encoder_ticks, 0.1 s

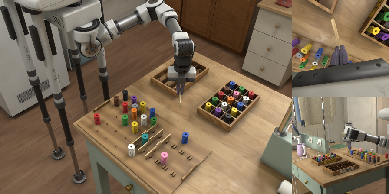R joints -70 108 84 105 72 89 13, 706 119 1030, 3 0 -100, 77 64 2, 3. Torso joints 642. Base. Camera 1236 -663 1874, -50 53 -69, 73 69 1
1253,3279,3005,3247,2864,3061,2201,3,642,0,0,2048

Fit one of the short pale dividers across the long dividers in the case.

1159,3278,2999,3275,2864,3052,2161,0,642,0,0,2048
